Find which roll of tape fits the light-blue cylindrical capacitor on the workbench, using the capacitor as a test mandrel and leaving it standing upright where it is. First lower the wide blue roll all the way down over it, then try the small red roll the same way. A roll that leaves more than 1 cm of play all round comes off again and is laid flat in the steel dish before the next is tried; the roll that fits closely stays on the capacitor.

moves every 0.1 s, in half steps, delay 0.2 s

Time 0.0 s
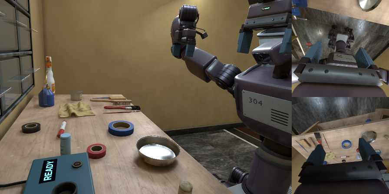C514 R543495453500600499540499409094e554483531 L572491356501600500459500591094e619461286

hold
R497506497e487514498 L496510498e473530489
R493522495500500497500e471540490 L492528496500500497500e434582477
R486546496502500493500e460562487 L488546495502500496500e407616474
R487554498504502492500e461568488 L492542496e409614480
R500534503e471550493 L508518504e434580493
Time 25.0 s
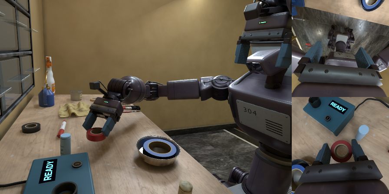C514 R465555369474563427406500534059e510546480 L572499356501600500459500591094e597487281

R420500473
R424510475
R443512482
R464510488
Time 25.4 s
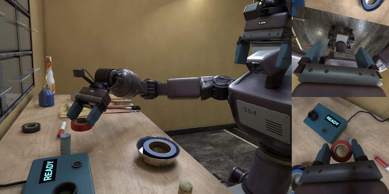C514 R448551364474563427406501534059e508544467 L571499356501600500459500591094e597487281

R481508496
hold
hold
hold
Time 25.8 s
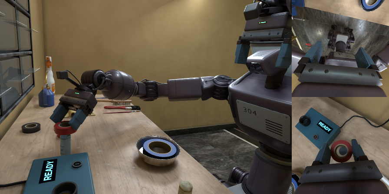C514 R443553363473563427406500534059e508544463 L572499356501600500459500591094e597487281

R500504500
R500508500
R498512501
R498514501
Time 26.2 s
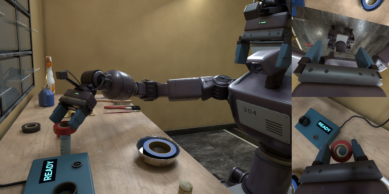C514 R443553363473563427406500534059e508545463 L572499356501600500459500591094e597487281

R500514500
R500514500
R500512500
R500510500
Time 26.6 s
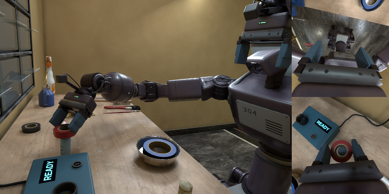C514 R443556363473563427406500534059e508546463 L572499356501600500459500591094e597487281

hold
hold
hold
R500504500
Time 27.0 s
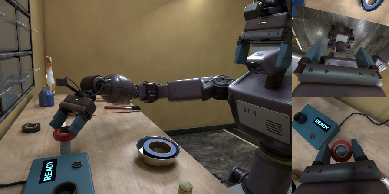C514 R443558363473563427406500534059e508547463 L572499356501600500459500591094e597487281

R500512500
R500526500
R500536500
R500546500
R500552500
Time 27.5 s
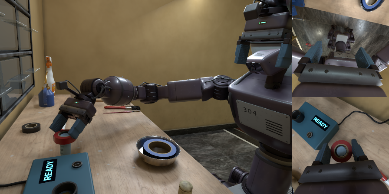C514 R443562363473563427406500534059e508549463 L572499356501600500459500591094e597487281

R501552502
R501544502
R500530500
R502518499500500500517
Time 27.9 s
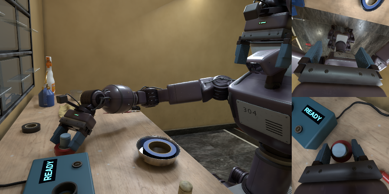C514 R443573363473563427406500534059e510554463 L571499356501600500459500591094e597487281

hold
hold
hold
hold
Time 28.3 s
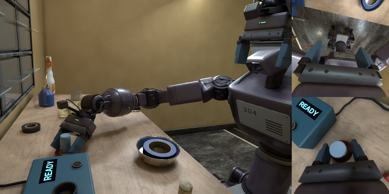C514 R443575363473563427406500534069e510555463 L572499356501600500459500591094e597487281

hold
hold
hold
hold
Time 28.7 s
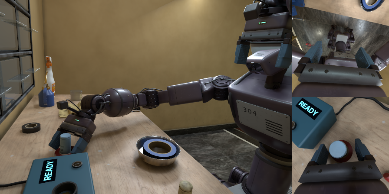C514 R443575363473563427406500534076e510555463 L572499356501600500459500591094e597487281

R501488507
R504472515
R508450525
R510434533500500500507
R512422542
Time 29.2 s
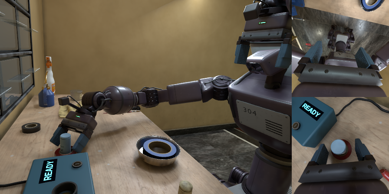C514 R444569365473563427406500534076e510553467 L572499356501600500459500591094e597487281

R515416545500500500514
R517410548
R516410547500498500513
R512424539
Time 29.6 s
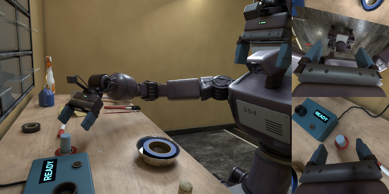C514 R448550376473563427406500534094e509545477 L572499356501600500459500591094e597487281

R509446529
R504474515
R501490504
hold
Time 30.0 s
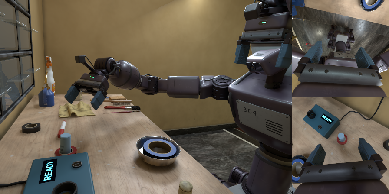C514 R450540382473563427406500534094e510539482 L572499356501600500459500591094e597487281

hold
hold
hold
hold
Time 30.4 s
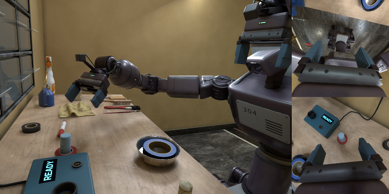C514 R450540382474563427406500534094e510539482 L572499356501600500459500591094e597487281

hold
hold
hold
hold
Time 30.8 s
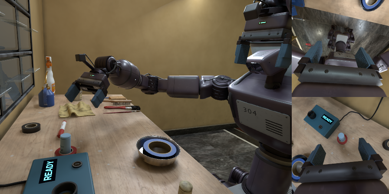C514 R450540381474563427406500534094e510539482 L572499356501600500459500591094e597487281

done
